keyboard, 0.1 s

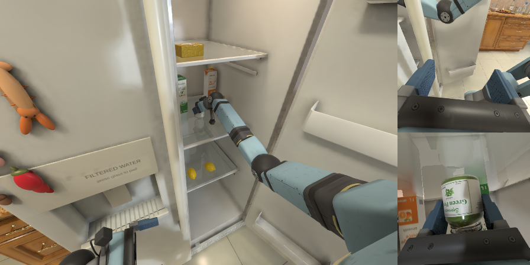R 4 438 812, -47 65 60, -78 0 -62, 59. L -110 462 140, 95 7 31, 30 10 -95, 94. Camera 503, 0 60 80, 100 0 0

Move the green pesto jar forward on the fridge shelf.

R> a1 r1 s7 e2 x10
